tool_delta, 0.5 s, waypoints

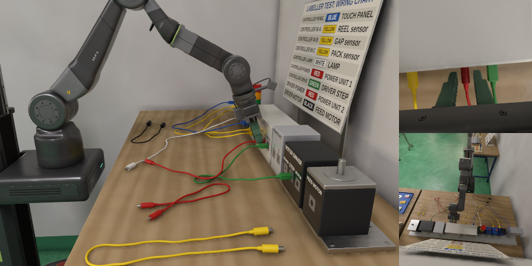R 179 317 952, 34 94 2, 5 0 -100, 23. Base. Camera 1242, 0 30 95, 100 1 0

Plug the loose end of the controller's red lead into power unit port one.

R476502443509500474505 B500500500
